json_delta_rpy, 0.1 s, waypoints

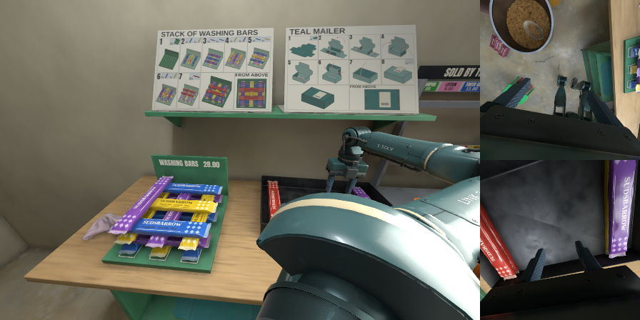R 61 -691 141, 0 0 -100, -90 -44 0, 59. L 423 229 360, 0 0 -100, 0 -100 0, 110. Base. Head -55 26. Camera 82 -75 506, 52 -74 -44, -82 -57 0

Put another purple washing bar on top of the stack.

{"right": {"position": {"x": -43.6, "y": -36.7, "z": -4.7}, "rotation": {"roll": -0.3, "pitch": -0.4, "yaw": 3.4}}, "left": {"position": {"x": -0.1, "y": -0.2, "z": 0.4}}, "base": {"forward": -0.2, "left": 0.3, "turn_left": 0.0}, "head": {"pan": 0.5, "tilt": 0.0}}
